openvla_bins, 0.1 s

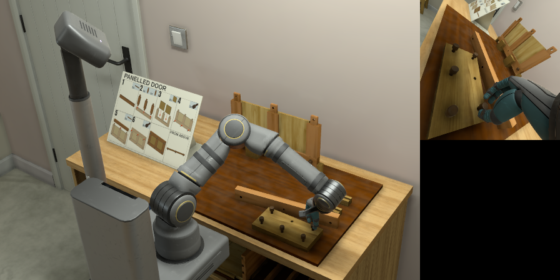R 311 249 1822, 6 84 54, -14 -53 84, 21, tips 12 22 104, 20 56 105, 5 57 105. Base. Camera 1269, -6 -84 -54

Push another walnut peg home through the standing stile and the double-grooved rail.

128 129 128 128 128 128 37 128 129 128 128 127 128 128 127 128 128 128 128
